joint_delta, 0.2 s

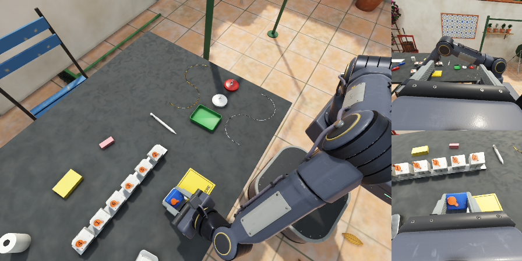R joints -12 73 -34 66 123 -56 125, 615 -398 35, 8 -83 -56, -99 -10 0, 45. L joints 3 -9 -5 130 67 80 56, 295 72 399, 9 -99 -7, -100 -9 -4, 110. Torso joints 534. Camera 663 -274 677, -35 -32 -88, -69 72 2

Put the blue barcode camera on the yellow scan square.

R495489499511499499499490 L500500500500500500499500
